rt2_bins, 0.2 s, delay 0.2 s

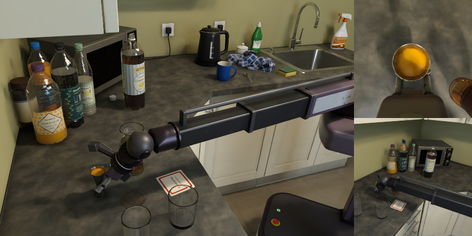R 712 811 36, 58 24 -78, 38 -92 -1, 23. Camera 237 1314 648, 37 -79 -50, -90 -44 3

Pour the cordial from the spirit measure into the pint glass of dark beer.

0 128 128 143 128 128 128 255
